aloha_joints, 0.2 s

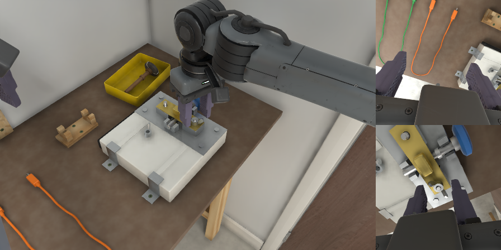R joints 1 1 -5 94 11 -95 13, 438 -233 946, 0 0 -100, -33 -95 0, 40. L joints 25 -5 -20 90 4 -111 28, 548 89 1122, 10 2 -99, 21 -98 0, 94. Torso joints 651. Camera 188 128 1412, 39 -53 -75, -79 -62 2
[0.444, -0.082, -0.355, 1.572, 0.078, -1.931, 0.494, 1.00, 0.014, 0.012, -0.082, 1.641, 0.195, -1.650, 0.219, 0.42, 0.651]

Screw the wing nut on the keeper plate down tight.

[0.444, -0.082, -0.355, 1.572, 0.078, -1.931, 0.494, 1.00, 0.014, 0.012, -0.082, 1.640, 0.195, -1.650, 0.219, 0.00, 0.651]
